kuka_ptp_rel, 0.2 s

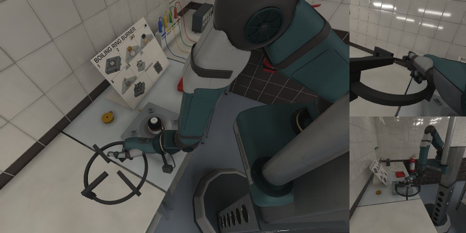R joints -88 49 126 -62 30, 49 561 147, -29 55 -78, 43 80 41, 0, tips 54 100 78, 23 43 58, 5 45 63. Torso joints 776. Base. Camera -167 387 705, 58 0 -81, -4 -100 -3

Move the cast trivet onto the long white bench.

PTP_REL {A1 -3.45, A2 3.16, A3 -5.31, A4 2.12, A5 -0.03}
